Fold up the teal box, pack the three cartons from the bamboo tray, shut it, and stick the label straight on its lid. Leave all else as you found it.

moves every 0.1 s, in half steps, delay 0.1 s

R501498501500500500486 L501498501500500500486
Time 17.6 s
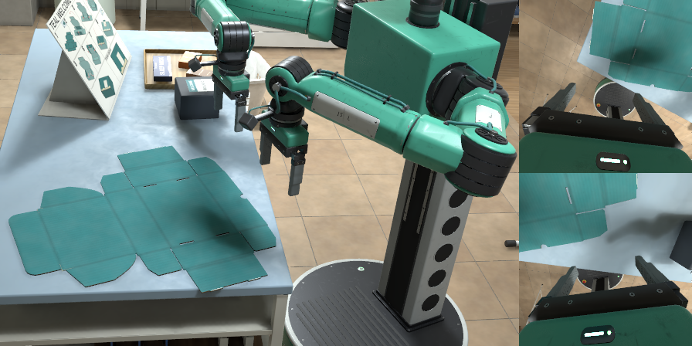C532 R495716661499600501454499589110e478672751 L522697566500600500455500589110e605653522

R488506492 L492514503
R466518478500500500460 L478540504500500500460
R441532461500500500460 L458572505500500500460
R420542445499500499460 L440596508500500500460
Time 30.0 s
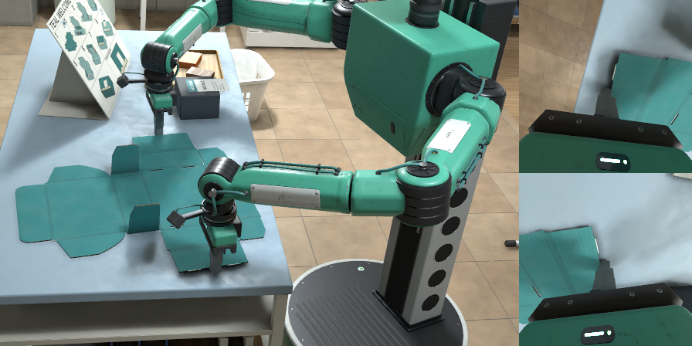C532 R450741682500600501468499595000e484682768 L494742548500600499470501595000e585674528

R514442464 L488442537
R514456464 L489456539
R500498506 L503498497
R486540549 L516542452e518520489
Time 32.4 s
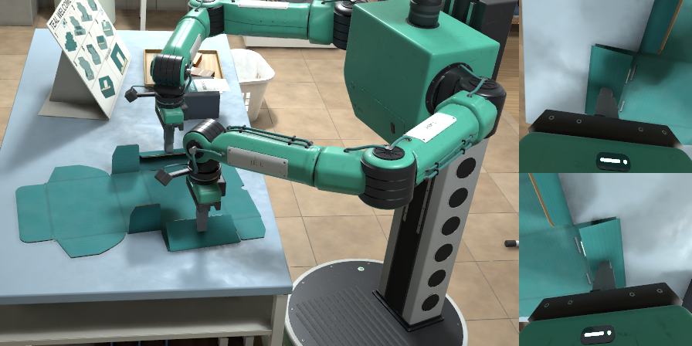C532 R459737654500600500468500595000e477682745 L485738576500600500470500595000e570673538

R503474500 L501474501e497484503
R501446501 L503448500e497468503
R499416504 L505418497
R499406513 L508406488
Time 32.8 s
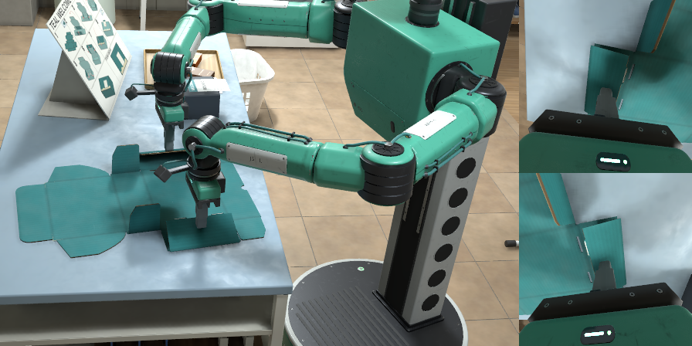C532 R459735654500600500468500595000e477680745 L484736576500600500470500595000e570670538

R487422542 L516420458
R476454575 L527454425
R472494588 L531496412e544504469
R475530582 L527532419e537516474
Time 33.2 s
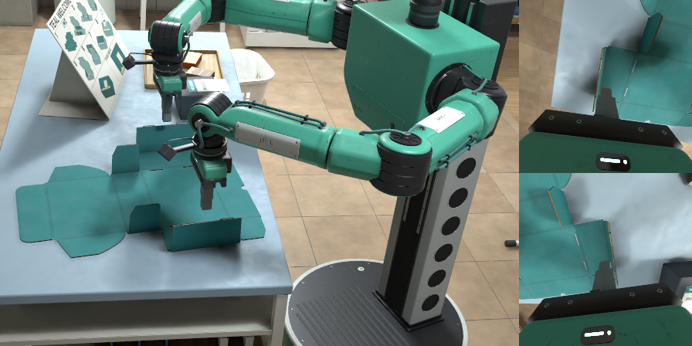C532 R457718663500600500468500595000e478674753 L488719567500600500470500595000e576664534

R485568553 L518570447e519534485
R497594519 L508594483e504544496
R507594477 L494594522e481544510
R517578454 L486578546e467536519
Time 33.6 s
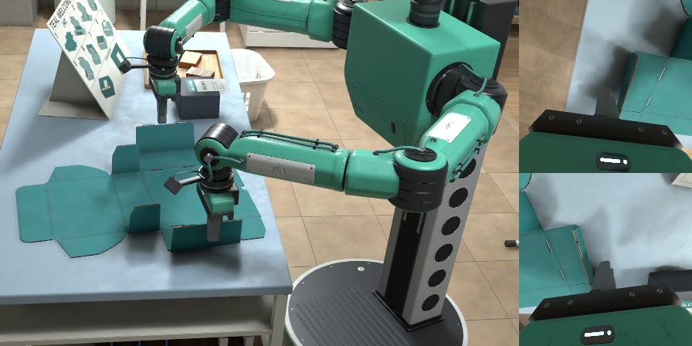C532 R453731674500600500468500595000e481679763 L491732556500600500470500595000e582669530

R518552459 L490552542
R510524480 L496524523
R507504490 L499504513
R507498493 L501498511
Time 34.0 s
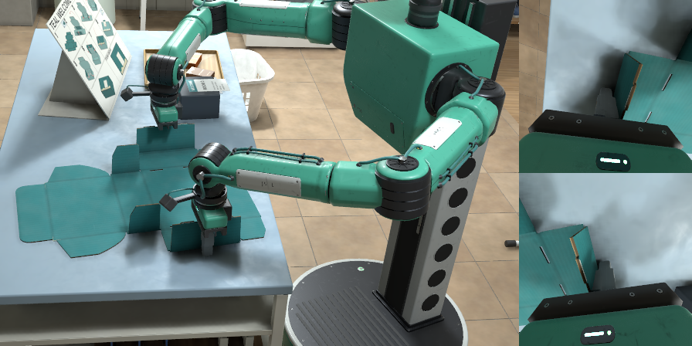C532 R455743666500600500468500595000e480684756 L489744563500600500470500595000e577675533

R504492493 L499492510
R503482494 L500482506
R504470496 L500472506
R507462493 L499464507
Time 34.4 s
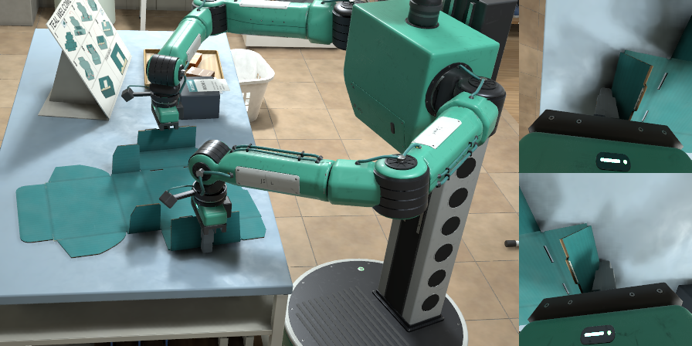C532 R455742665500600500468500595000e479684755 L488743564500600500470500595000e576674533

R506462487 L498462511
R506464484 L497462516
R508468483 L497468519
R506470487 L498472514
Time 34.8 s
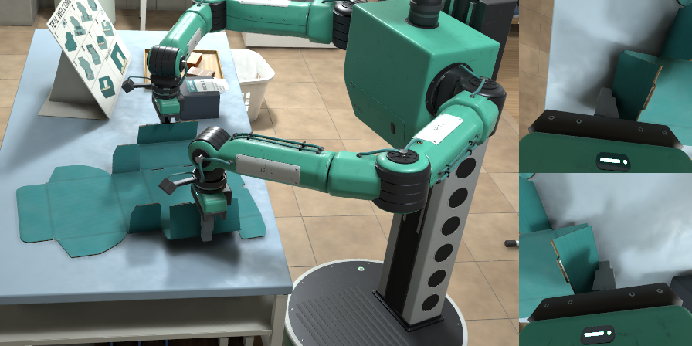C532 R456735664500600501468499595000e479681754 L488736566500600499470501595000e576671534

R499478510 L505480491
R496486537 L519486466
R519488557 L547486462e542488474
R547486564e522492565 L575484476
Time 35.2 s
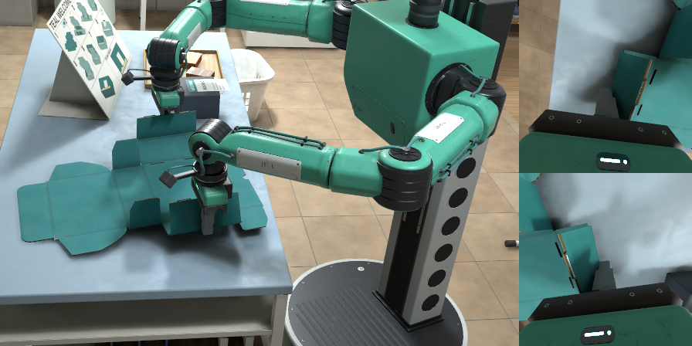C532 R456731666500600500468500595000e479680756 L489732564500600500470500595000e578670533

R574484553500500497500e520490553 L591484501501498499500
R590486538503500494500e515490537 L596488522501500496500
R590492522504500490500e508500518 L587494535502500489500
R581492508505500486500 L570492541505500483500
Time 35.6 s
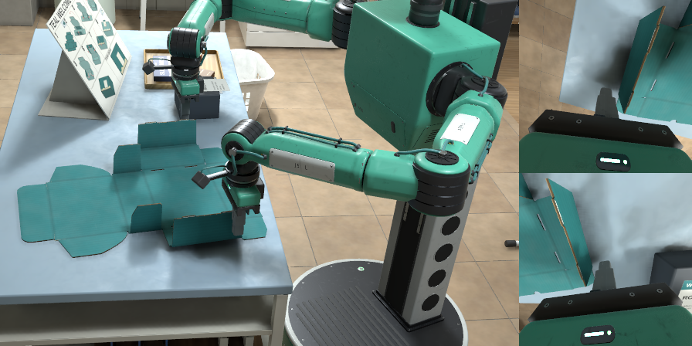C532 R467728676501600500468500595000e484678768 L504729562500600500469500595000e592667525

R563496492505500486500 L545494543505500486500
R543498482505500488500 L523498540504500490500
R522498485 L510500525503500494500
R508498494500500497500
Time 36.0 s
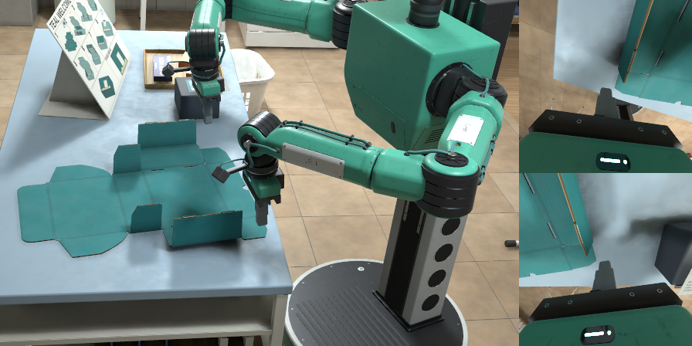C532 R483727676510599503468500595000e483678767 L517728572510599503469500595000e593666524

hold
hold
R504526501 L503526503501500499500
R506554500 L503552505
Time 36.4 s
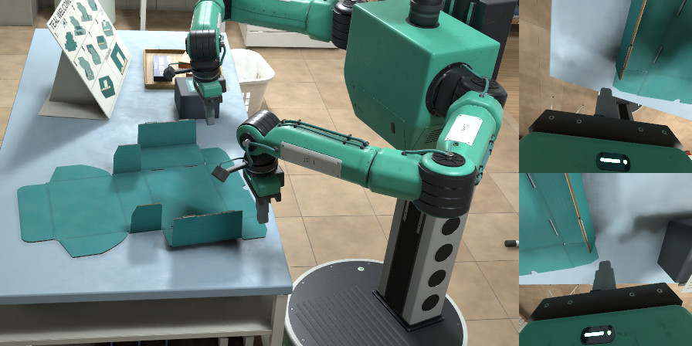C532 R484727675511599503468500595000e483679766 L517728573511599503469500595000e593667525

R507566498501500499500 L503564505
R507560498 L503560505499500499500
R508542497 L503542505
R505522494 L500522508
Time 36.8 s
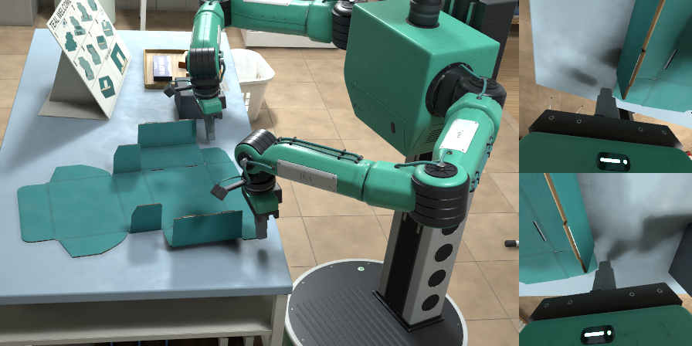C532 R485740675512599504468500595000e483684766 L517741574512599504469500595000e591673525

R505508491 L499508513
R505500488 L499500513
R507486490 L499486510
R505468491 L499466507
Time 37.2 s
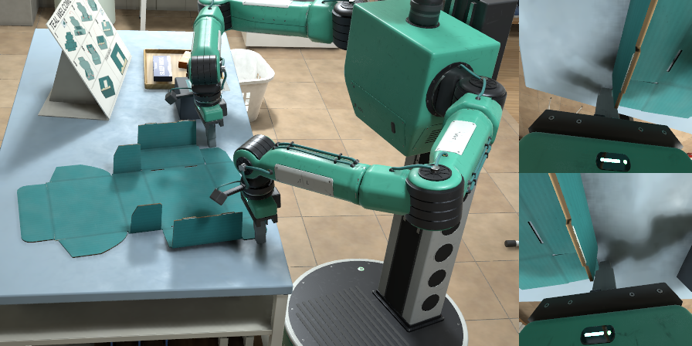C532 R486743673512599504468500595000e483686764 L517744576512599503469501595000e590674526

R508446485e491474484 L497444516e489474503
R509438481 L497440521e489468506
R501468501 L503470500
R492508527 L510508474
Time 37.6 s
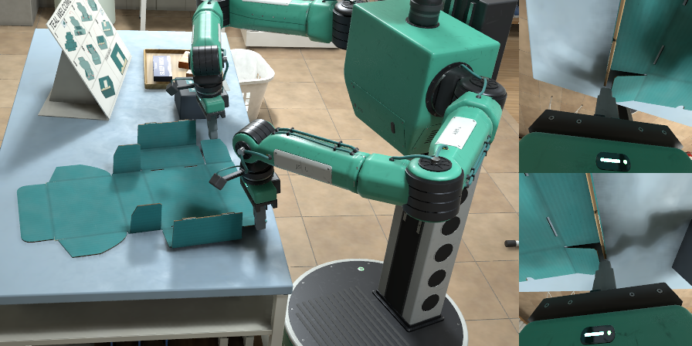C532 R487734671512599504468500595000e481681761 L516735578512599503469501595000e588669526

R494540524 L509540478
R502552504 L503550497
R505532491 L498530509
R505500488 L496502513
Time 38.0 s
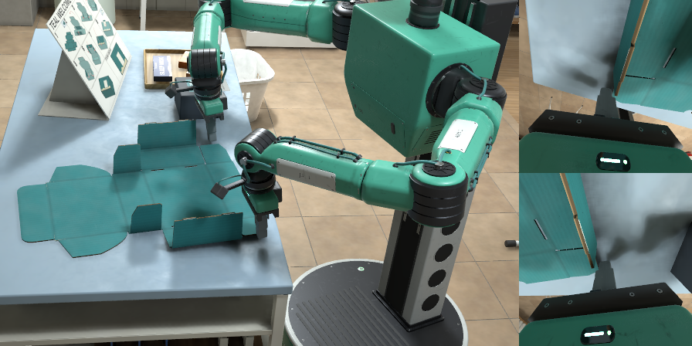C532 R486740674512599504468500595000e483684765 L517741575512599503469501595000e590673525

R508470485 L498470517
R509452481 L497450521
R514444467 L492444533
R516444455e483476450 L487446545
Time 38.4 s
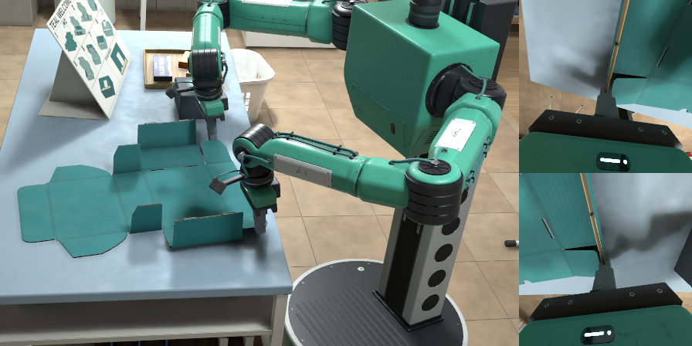C532 R486736671512599504468500595000e481683762 L516737578512599503469501595000e589671526

R521458444e481478443 L483458558
R523470435 L481470566e455484527
R523488435 L481488566e452492530
R522500439 L482500562e456498528
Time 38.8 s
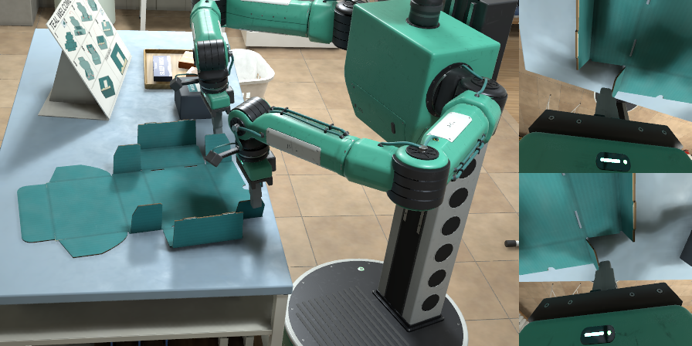C532 R490727660512599504468500595000e478679750 L513728589512599503469501595000e581667531

R521518449 L486518555
R520528456500500500510 L488528546501500501510
R515536465500500500507 L489534536501500501507
R511538472 L492540527500500500508
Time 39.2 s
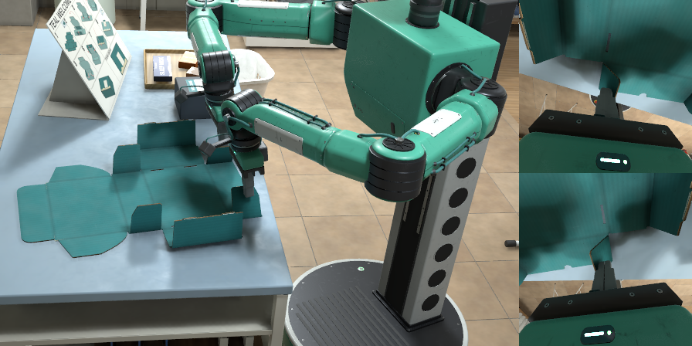C532 R494730649512599505468499595009e476680738 L509731600512599503469501595000e572668536

R508538483 L495538520
R506534487499500501504 L499534516
R507524493 L500524508
R505514497 L502514504
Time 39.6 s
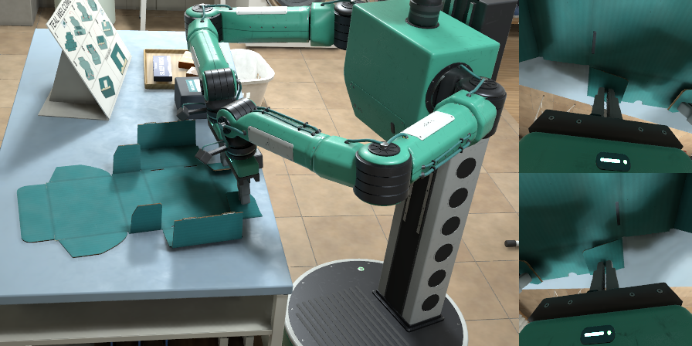C532 R495738644512599504468500595005e476684733 L508739605512599503469501595006e568672539

L501504501
R501496501 L501498501
R501482501 L503484500
R500464503 L501468499501506501500
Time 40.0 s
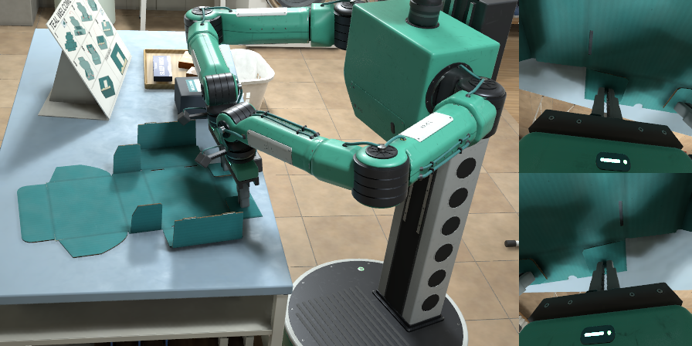C532 R496740644511599504468500595006e476685733 L508741606512599503469501595006e568673540

R500444503500500503500 L503450497506530500500e501476499
R502430504499500504507e497466500 L503440497508556500527
R499424501497500506500e497468497 L503434497511574499500e497480503
R496430496499500504539e497474492 L504438496513584498540e496484504
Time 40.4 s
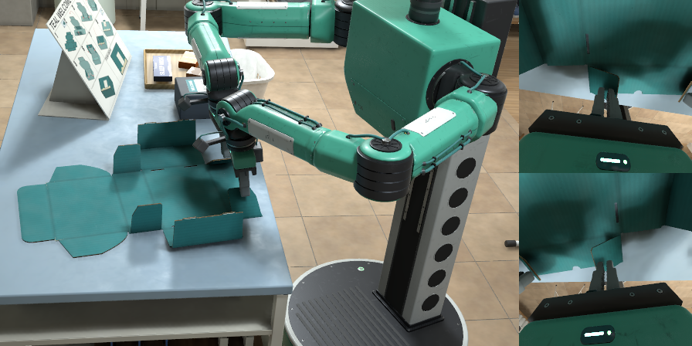C532 R496729644510599503468500595007e475679733 L508731605513599504490497600007e569669539

R486440474e494468473 L501432490515588498540e497478503
R479464454499500504540 L503444484517590499540e504486498
R475488440499500504533 L499464465518588500540
R474504436499500504540 L499486450517586499523
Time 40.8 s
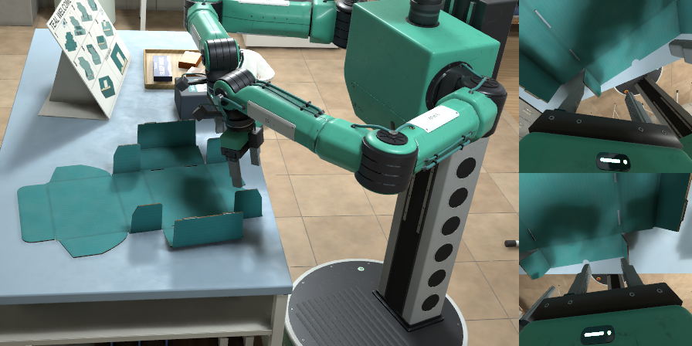C532 R493718639507600502468500595067e475674729 L508718603517598505552486584087e570665539

R476526443499500504531 L500518457517584499500
R482546457499500504500 L500544473517576502500
R492562476497500506500 L501560490510548501500e499536499
R497568492 L501560499e497526500
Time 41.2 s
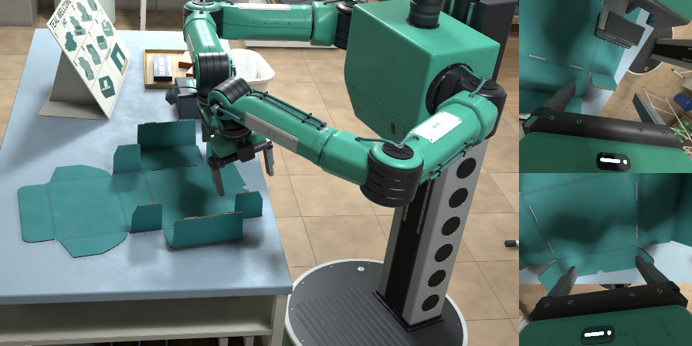C532 R487723627504600502468499595110e476676718 L507721594521598507590478537110e572671536

R501568501496500504500 L501556501500502500500
R503562503 L501554501
R501546501499500504500 L501540501
R501532501 L503528503
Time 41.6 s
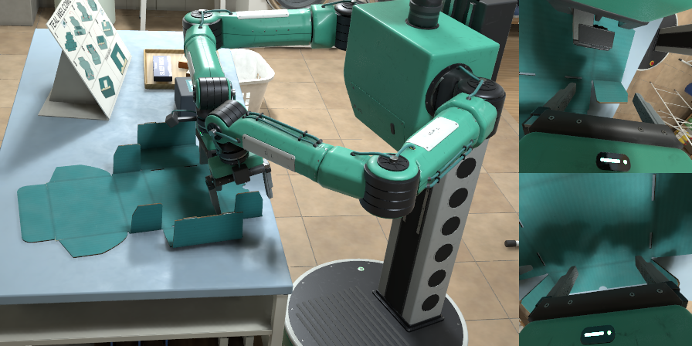C532 R487737626501600500468500595110e476683718 L507734594522597507593477529110e572677536

R501516501 L501512501
L501502501
hold
hold
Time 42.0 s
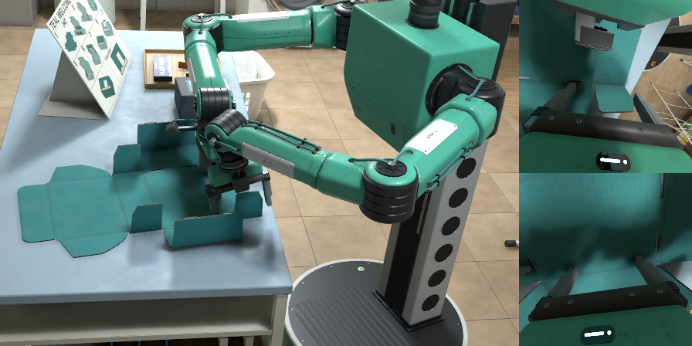C532 R487742626500600501468500595110e476685718 L507738594521597507593478530110e572679536

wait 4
R500498503
hold
hold
hold
R500506500
R497514500 L499498501
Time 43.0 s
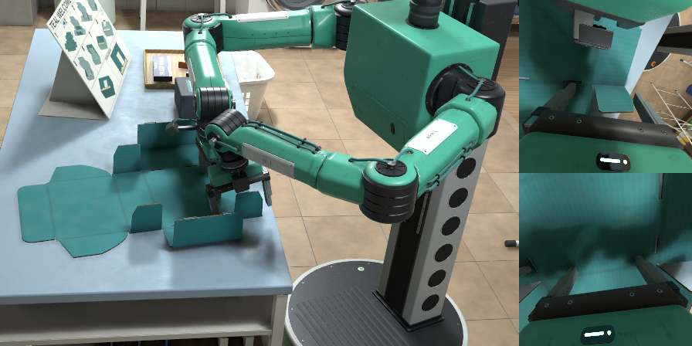C532 R487742626500600500468500595110e476685718 L507738594521597507593478530110e572679536

R499516501 L489494503
R499518501497500500500 L479490503
R499522501 L474480499499498504500
R499526501 L474468493498498509500
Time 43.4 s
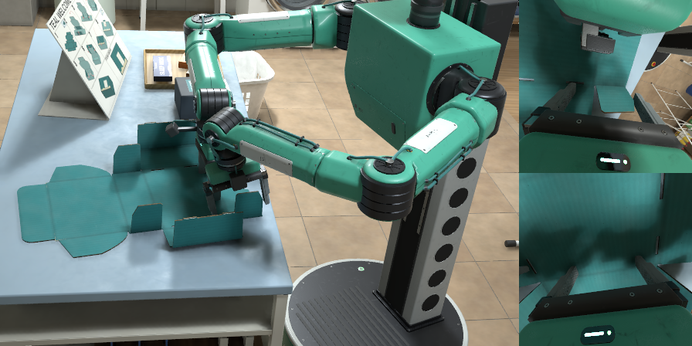C532 R486742626499600500468499595110e476685718 L505737594521597507593478530110e570679538

L470462492496500513500
L465460491494500516500
L458462487491500522500e500470500
L451464483492500527500
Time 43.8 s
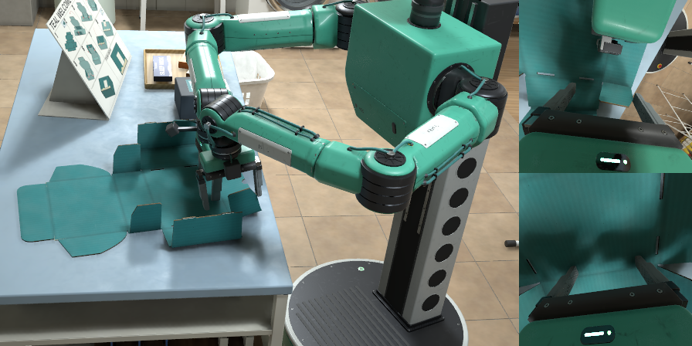C532 R486742626499600500469499595110e476686718 L500729593514599504594486531110e570675538

L448472483493500526500
L447482482494500522500
L448492483494500519500
L451498483492500517500
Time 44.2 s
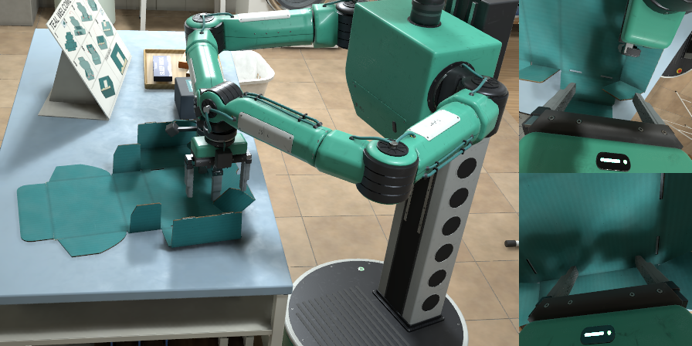C532 R486742626499600500469499595110e476685718 L491723590499600500595501531110e569670539

L461504487494500516500
L471508490495500514500
L474514493496498510500
L475520491
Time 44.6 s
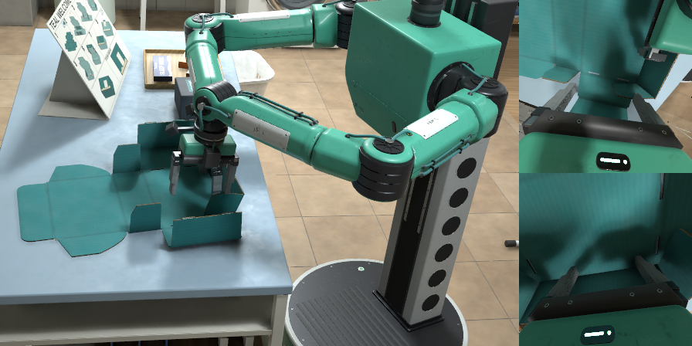C532 R486742626499600500469499595110e476685718 L482722587488599496594513530110e568670540

R500524503 L478522494
R500512503 L483520495
R499466501e500510506 Le500502500
R499412501499498499500e496456502 L499512499499500504500
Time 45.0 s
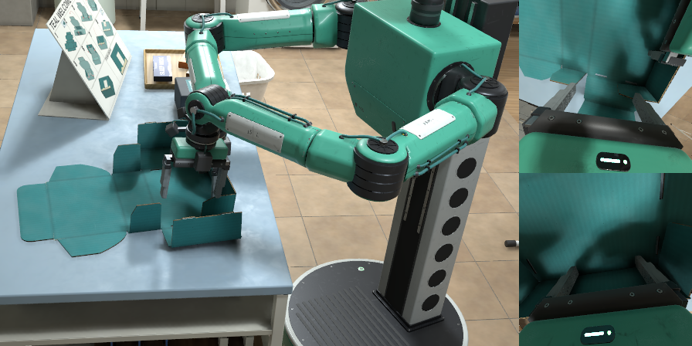C532 R486742626499600500469499595110e476685718 L477724586487599495594514531109e566671542

R510376504
R523382507
R525450509
R516510506
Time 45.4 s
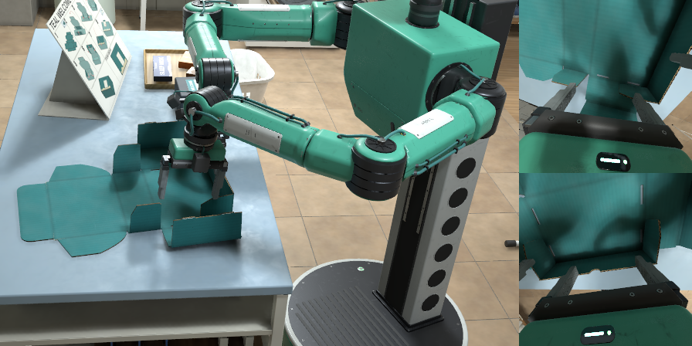C532 R488722626500600500468500595110e476674718 L477724585486599495594515531109e566671541

R510536504
R504530501 L503506500
R503524500 L499486499
R503526500 L486468495499500504500
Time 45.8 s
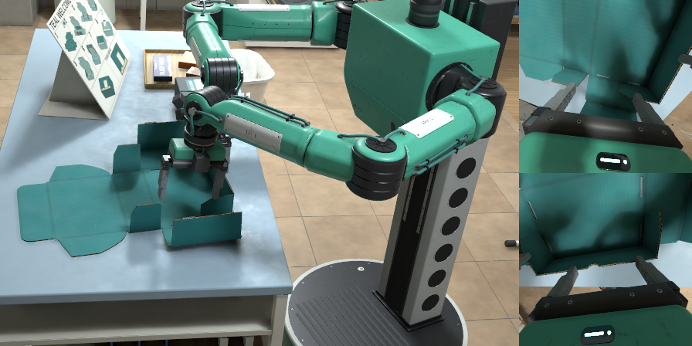C532 R490725627500600500468500595110e476676719 L476724585486599495594515531109e566670541

R500526500 L451466486500500506500
L421484475499500504500
L415518472497500506500
L429548477497500506500e464524537
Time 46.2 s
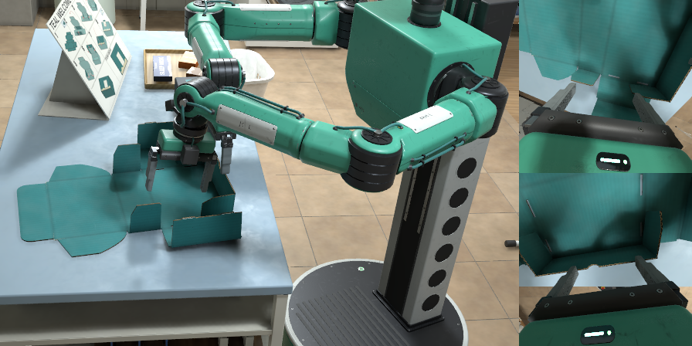C532 R491725627499600500468499595110e476676718 L468718582483598494593518531110e561669546

L461570487497500506500e483532519
L487580496e497536506
L500572497499500504500
L500548497
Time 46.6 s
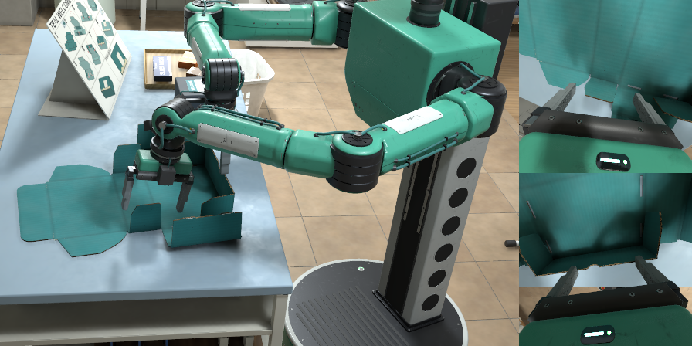C532 R490725627500600500468499595110e476676718 L458729579480598493593521530110e557675551

L500526500
hold
hold
L503500500
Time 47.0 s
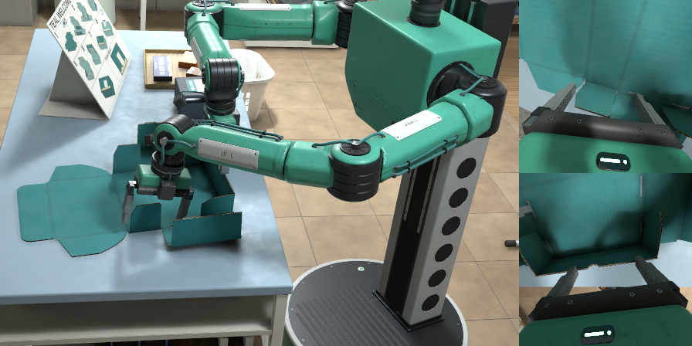C532 R490725627500600500468499595110e476676718 L458738579479597493593523530110e557678550

hold
hold
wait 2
L497502500
hold
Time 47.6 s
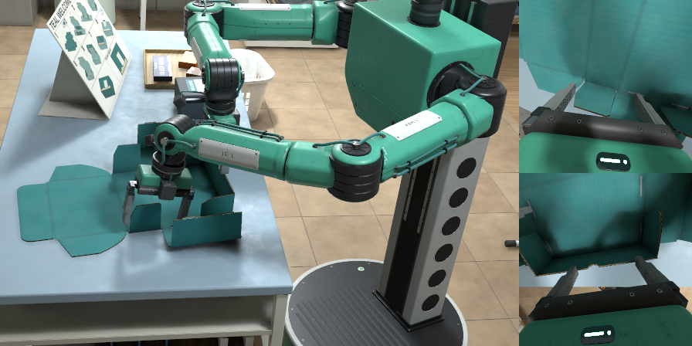C532 R490725627500600500468499595110e476676718 L458738579479597493593523530110e557678550

hold
hold
L507494501
L517484502500502500500
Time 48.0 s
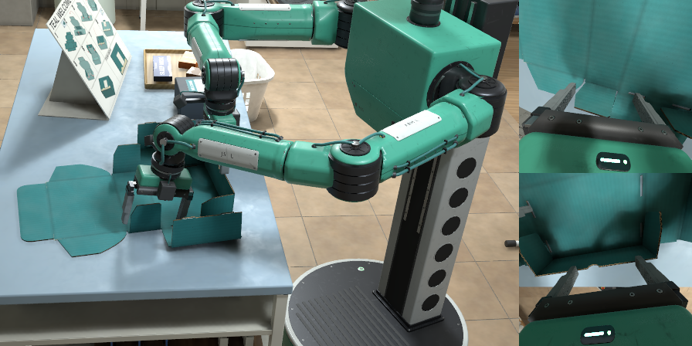C532 R490725627500600500468499595110e476676718 L458738579479597493593522530110e557679551

L522474506500502497500
L523466507504502493500
L526462510505500488500
L533460511505500483500
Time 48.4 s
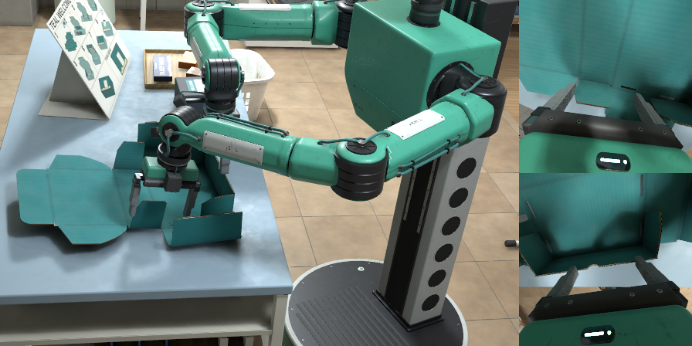C532 R490725627500600500468499595110e476676718 L462732580481598494594519530110e559676548

L542462513507500477500
L548464516508500473500
Re500518503 L550472516509500475500e499482501
L552480517506502478500
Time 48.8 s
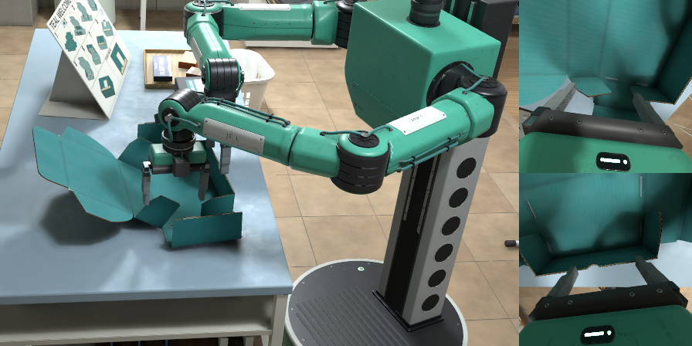C532 R490725627500600500468499595110e476676718 L469725583495600498595505530110e559672548

L553490515506500481500
L548496516505500483494
L533506511504500487500
L519512506502500491481
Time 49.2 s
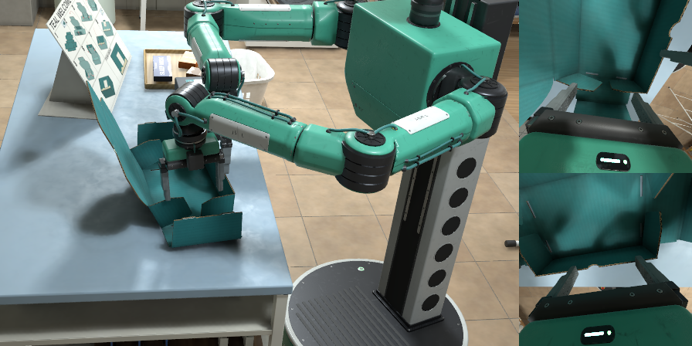C532 R490725627500600500468499595110e476676718 L479722586508600502595492530105e561671546

L511516502500500500500
L506518500498500509492
L503522500496500510500
L503524500496500510495
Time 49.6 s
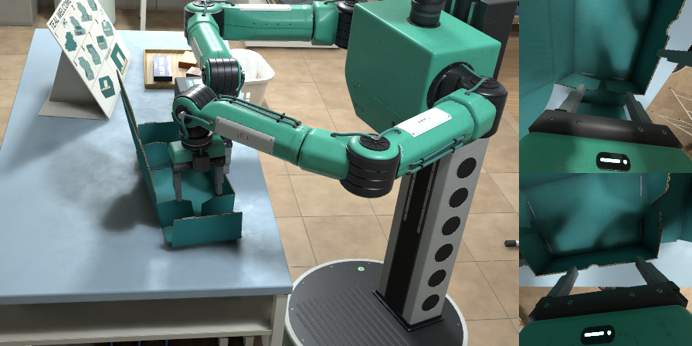C532 R490725627500600500468499595110e476676718 L482724587505600502595495530078e563672544

L500526500498500509500
R499522499 L499524499499500504493
R496502499 L497524497
R494478500 L499522499500500497492
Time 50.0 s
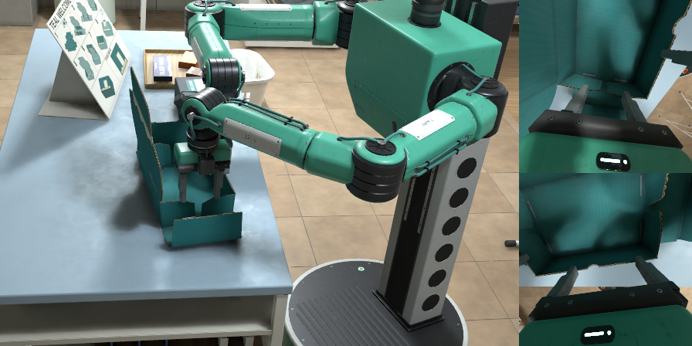C532 R490725627500600500468499595110e476676718 L483726587498600499595502530064e565673542

R480452514491500498500 L499524499
R462440533486500495500
R442460553481500494500 L500522500
R428488562481500494500
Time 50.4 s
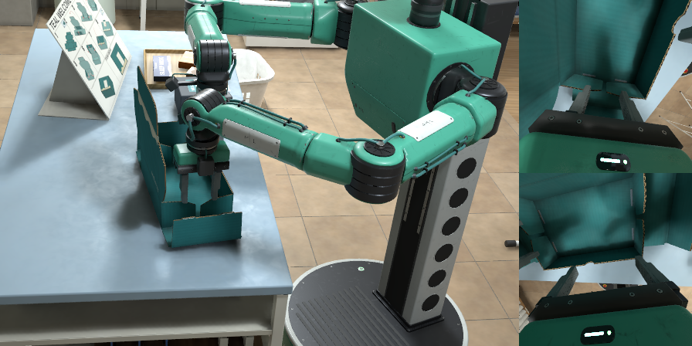C532 R484715632502600494468507595110e475674725 L482726587499600499595501530056e565673542

R422502567481500494500
R421502564480500493500
R427502561481500494500
R434502556483502495500
